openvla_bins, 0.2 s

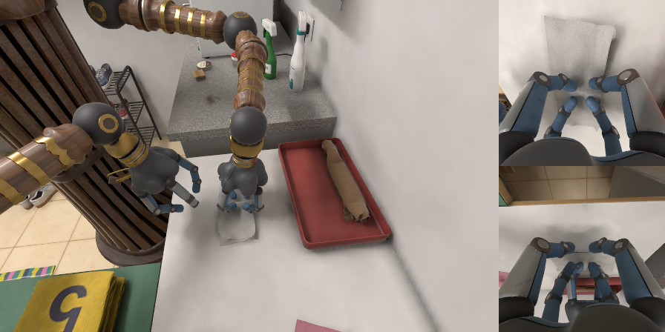R -174 87 638, 41 60 69, 60 -75 29, 44, tips 0 -32 179, 32 0 179, 0 32 179, -32 0 179. L -30 106 694, -10 68 73, 68 -49 55, 36, tips 0 31 173, 25 0 171, 0 -25 171, -24 0 170. Base. Camera 1419, -5 -68 -74

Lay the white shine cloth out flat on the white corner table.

128 128 128 128 128 128 58 128 128 128 128 128 128 128 128 128 128 128 128 129 128 129 128 128 128 48 128 134 131 139 128 133 128 117 133 117 128 134 128 128 128
